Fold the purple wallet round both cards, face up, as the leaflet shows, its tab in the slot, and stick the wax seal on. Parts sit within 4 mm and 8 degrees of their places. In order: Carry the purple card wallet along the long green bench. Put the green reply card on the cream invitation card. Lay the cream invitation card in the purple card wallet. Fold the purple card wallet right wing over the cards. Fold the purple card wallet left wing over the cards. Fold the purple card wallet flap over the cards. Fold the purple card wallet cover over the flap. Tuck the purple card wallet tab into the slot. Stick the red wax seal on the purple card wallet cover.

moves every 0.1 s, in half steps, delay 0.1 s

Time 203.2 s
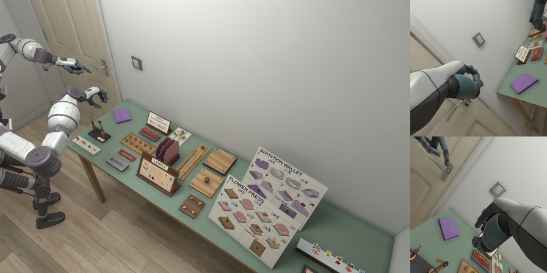C547 R345792594527594519538471588027t521534653i530582655m506582655e329755445 L290792667528595516410532470000t545404617i540364650m508450580e160767719

hold
hold
B500498500
B500494501
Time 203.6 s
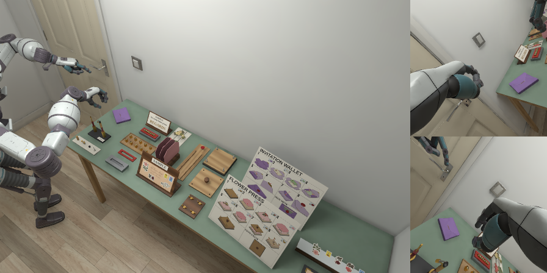C547 R345792594527594519538471588027t521534653i530582655m506582655e329755445 L291792667528595516410532470000t545404617i540364650m508450580e160767719

B501490502
B501485503
L504500497 B501481503
R501500498 B501478504
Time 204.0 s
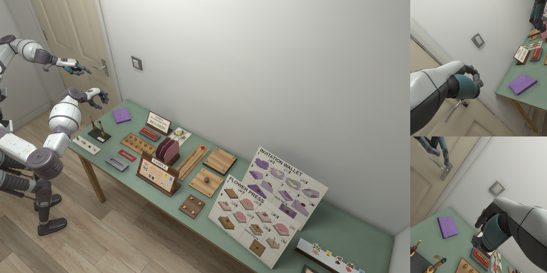C547 R348792591527594519538472588027t521534653i530582655m506582655e332755442 L292792664528595516410532469000t545404617i540364650m508450580e161767716

B501475505
B502471506
B502469506
B502467506
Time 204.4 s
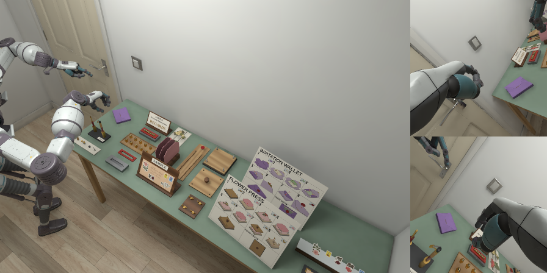C547 R353792584526594520536471589027t521534653i530582655m506582655e339755435 L296792655528595517411532468000t545404617i540364650m508450580e164767706

B502465506
B502463506
B502462507
B502462507
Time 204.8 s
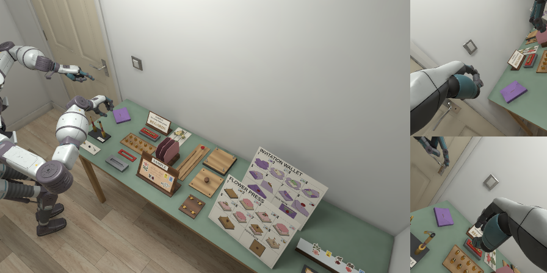C547 R360792573526594520535471589027t521534653i530582655m506582655e349755425 L303792644527595517411532466000t545404617i540364650m508450580e169767692

B502463507
B502463507
B502464507
B502466506
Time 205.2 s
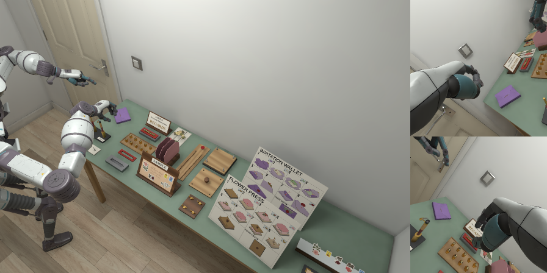C547 R368792563525594521533471590027t521534653i530582655m506582655e360755414 L309792632527595518412532464000t545404617i540364650m508450580e175767678

B502468506
B502470505
B502473505
B501476504
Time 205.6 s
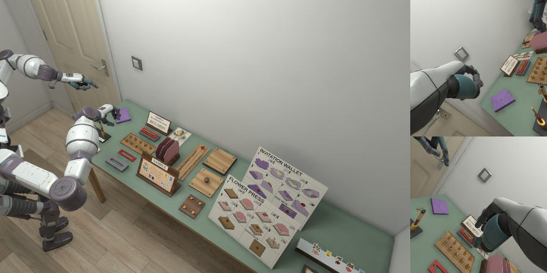C547 R375792554525594521531471591027t521534653i530582655m506582655e370755405 L315792622527595518413532463000t545404617i540364650m508450580e180767665

B501479504
B501483503
B501488502
B500492502
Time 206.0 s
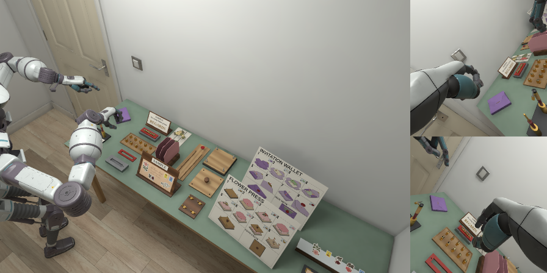C547 R379792548525594522530471591027t521534653i530582655m506582655e376755399 L318792616526595519413532462000t545404617i540364650m508450580e183767657

B500496501
B500498500
B501497500
B502495502
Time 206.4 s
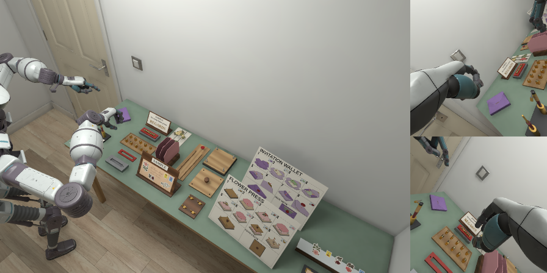C547 R380792548525594522530471591027t521534653i530582655m506582655e378755398 L319792615526595519413532462000t545404617i540364650m508450580e184767655

B503491503
B504488503
B504486504
B505483505
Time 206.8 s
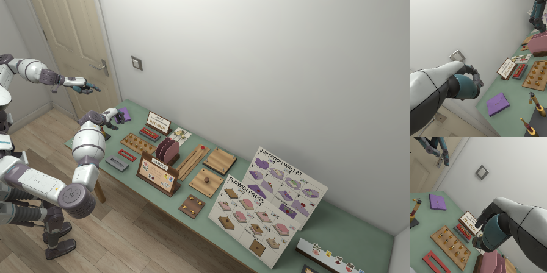C547 R383792546525594522529471591027t521534653i530582655m506582655e381755397 L321792614526595519414532461000t545404617i540364650m508450580e186767653

B506480505
B507478506
B508476507
B508474508
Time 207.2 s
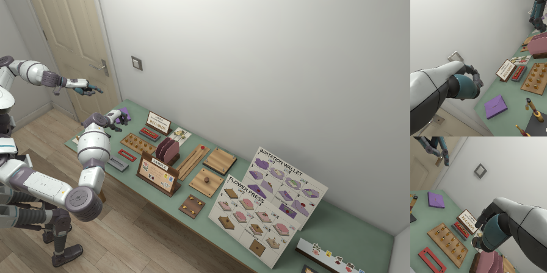C547 R389792543524594522528471592027t521534653i530582655m506582655e389755393 L326792609526595519414532459000t545404617i540364650m508450580e189767646

B509472508
B510470508
B510468509
B511466509
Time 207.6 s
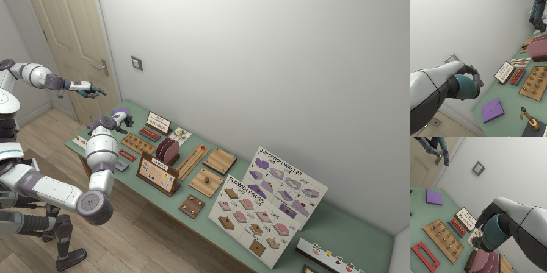C547 R397792539524594523525471592027t521534653i530582655m506582655e401755389 L333792603526595520415532457000t545404617i540364650m508450580e196767638

B511465510
B511464510
B512463510
B513462511
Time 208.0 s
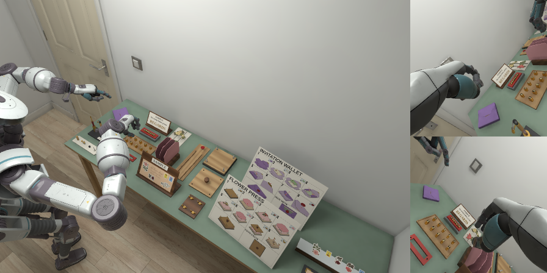C547 R409792534523594523523471593027t521534653i530582655m506582655e416755385 L342792596525595521417532455000t545404617i540364650m508450580e203767626

B513461511
B512461511
B512461511
B513461511
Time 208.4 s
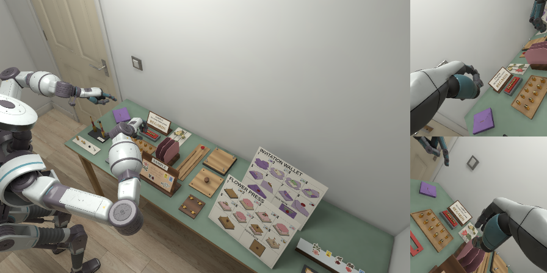C547 R421792529522594524519471594027t521534653i530582655m506582655e433755380 L352792589524595522418532452000t545404617i540364650m508450580e213767615

B513461511
B512461511
B512461511
B512462510
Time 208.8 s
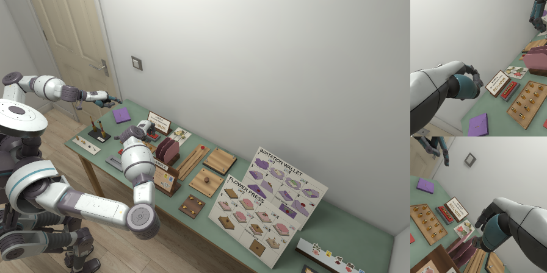C547 R433792524521594525516471594027t521534653i530582655m506582655e451755376 L363792582523595522420532449000t545404617i540364650m508450580e222767603

B512464510
B512465510
B511466510
B510467509
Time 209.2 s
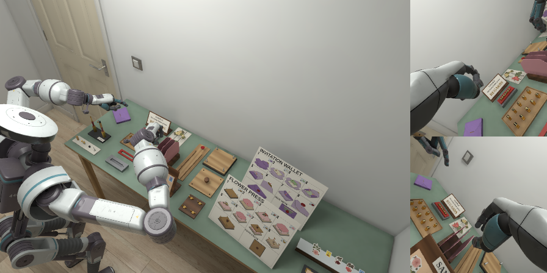C547 R445792520520594526513471595027t521534653i530582655m506582655e467755372 L373792575523595523422532447000t545404617i540364650m508450580e232767592

B510469508
B509471508
B508474508
B508476507
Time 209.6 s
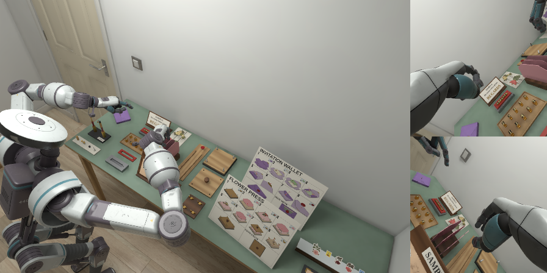C547 R455792516520594526511471595027t521534653i530582655m506582655e481755369 L381792570522595524423532445000t545404617i540364650m508450580e240767583

B507478506
B506480506
B506482505
B505485504
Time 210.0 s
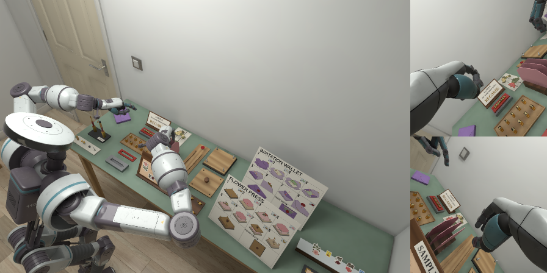C547 R462792515519594527509471595027t521534653i530582655m506582655e492755368 L387792567522595524424532443000t545404617i540364650m508450580e246767577

B504488503
B503491503
B502494502
B501496501
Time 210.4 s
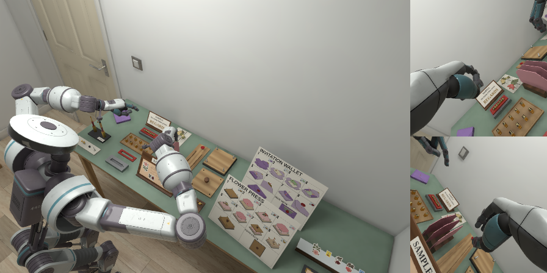C547 R465792514519594527508471595027t521534653i530582655m506582655e497755367 L390792565521595524425532443000t545404617i540364650m508450580e250767573

hold
hold
hold
hold
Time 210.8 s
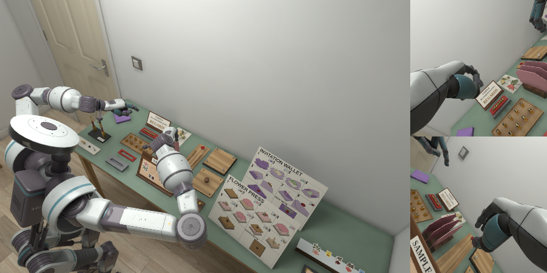C547 R466792513519594527508471595027t521534653i530582655m506582655e498755367 L391792565521595524425532443000t545404617i540364650m508450580e250767573

Rt500497501i499505501m500498498
Rt500484503i498519503m500484487
Rt501469502i495531501m501477467
Rt501464499i493539497m502479452
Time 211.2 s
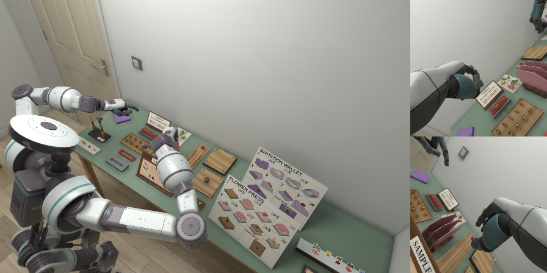C547 R466792513519594527508471595037t521525655i528594657m506571646e498755367 L391792565521595524425532443000t545404617i540364650m508450580e250767573

Rt501468496i494529495m502489460
Rt500480496m501496474
Ri499505498
Rt500496499m500499493
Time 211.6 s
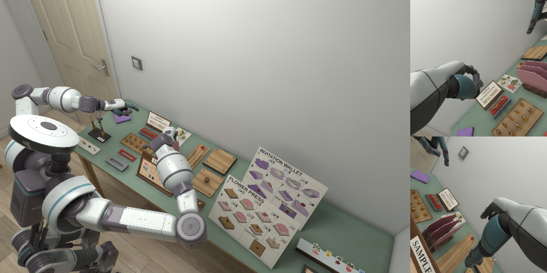C547 R466792513519594527508471595081t522489652i522625654m508555598e498755367 L391792565521595524425532442000t545404617i540364650m508450580e250767573

hold
R501502501t500507501i500498500
R507508507t500511502i500494501
R514514514t500513501i500492500
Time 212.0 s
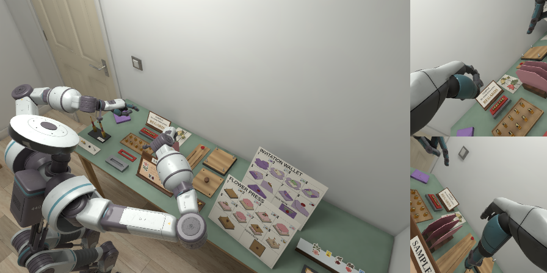C547 R466792514519594527508471595077t522490653i522622655m508554593e498755367 L391792565521595524425532443000t545404617i540364650m508450580e250767573

R526526527499500501500t500512500i500493499
R537540539t500511500
R546552551496500501500t499510500i499494499
R551556556t500509498i499493499e507512548
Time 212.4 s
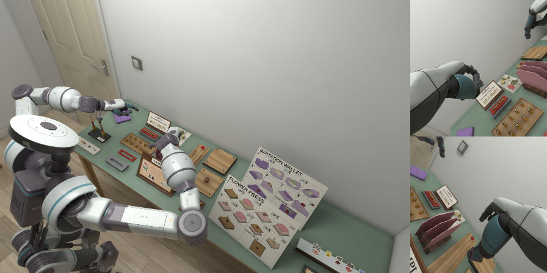C547 R472799521518595526508473596058t522505653i522612655m508554593e499758371 L391792565521595524425532443000t545404617i540364650m508450580e250767573

R554558559499500501500t501510492i500490496
R554558559499502501500t502511486i501490491
R554560559497502503500t502510482i502490486
R554558559499500501500t501506488i502491484e503518555
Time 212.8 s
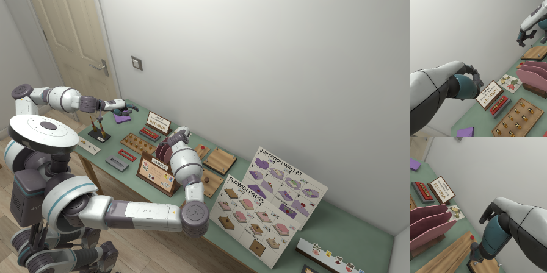C547 R484812534517596523509476597037t523520643i522599648m508554593e501761382 L391792565521595525425532442000t545404617i540364650m508450580e250767573

R555558558497500500500t501504494i502496492e502514557
R555556558497500500500t500504498i501497495e500516561
R550556555496500504500t500502498i500500501
R546556551493500507500t501507498i501493500m500500497
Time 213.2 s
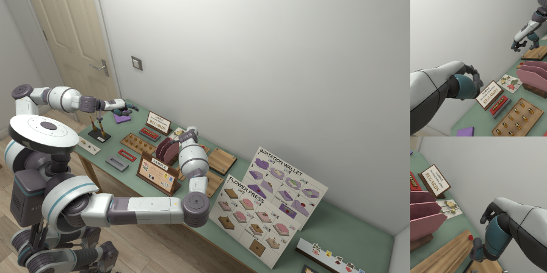C547 R495824546515597520509479597027t524526634i524592636m508554593e501765395 L391792565521595524425532442000t545404617i540364650m508450580e250767573

R543554545488502508500t500499500i500498499m500501500
R539552541487502510500t500502500i500499499
R535550536486500511500t500498501i500501499m500500502
R530548532486500511500e489510563
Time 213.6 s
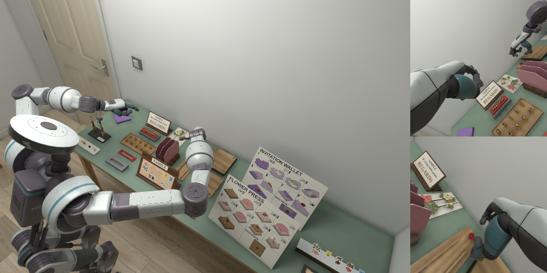C547 R504836556507599510511489599024t524528633i525589636m508555592e500768409 L391792565521595524425532442000t545404617i540364650m508450580e250767573

R526542527486500508500
R522538523490500507500
R514534517493500504500
R511530512
